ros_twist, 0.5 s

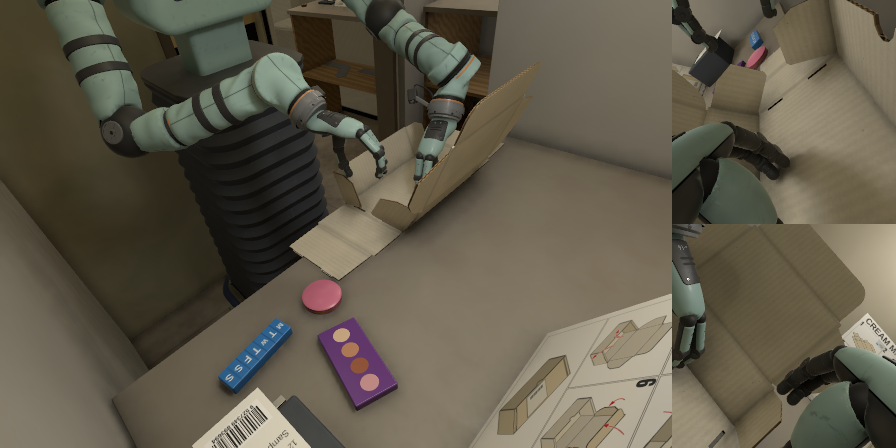R 508 -36 942, 31 7 -95, 92 22 32, 56, tips 13 5 104, 17 73 106, 4 73 106. L 527 108 854, 0 -1 -100, -38 93 -1, 61, tips 12 -2 104, 18 -76 105, 3 -75 105. Base. Camera 920 -398 1286, -63 44 -63, 65 75 -12

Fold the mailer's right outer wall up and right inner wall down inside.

right_twist: {linear: {x: -0.140, y: -0.150, z: -0.062}, angular: {x: -0.05, y: -0.54, z: -0.20}}
right_gripper: {position: 0.065}
right_thumb: {thumb_x: -0.002, thumb_y: 0.001, thumb_z: 0.000}
right_index: {index_x: 0.000, index_y: 0.000, index_z: 0.000}
right_middle: {middle_x: 0.000, middle_y: 0.000, middle_z: 0.000}
left_twist: {linear: {x: -0.001, y: -0.001, z: 0.000}, angular: {x: 0.00, y: 0.00, z: 0.00}}
left_gripper: {position: 0.062}
left_thumb: {thumb_x: 0.000, thumb_y: 0.000, thumb_z: 0.000}
left_index: {index_x: 0.000, index_y: 0.000, index_z: 0.000}
left_middle: {middle_x: 0.000, middle_y: 0.000, middle_z: 0.000}
cmd_vel: {linear: {x: 0.000, y: 0.000}, angular: {z: 0.000}}
